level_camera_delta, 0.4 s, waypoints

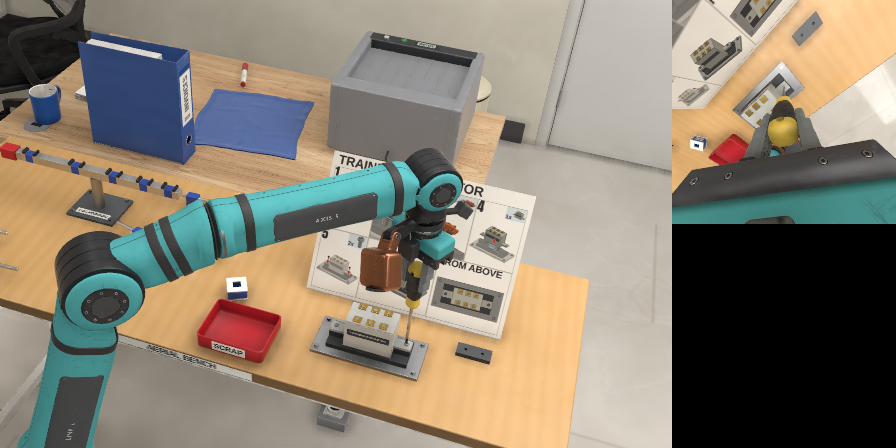R 201 1015 1105, 0 100 0, 68 0 -73, 31. Camera 1230, 4 63 78, 100 -6 0

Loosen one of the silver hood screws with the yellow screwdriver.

R500503500500447500491
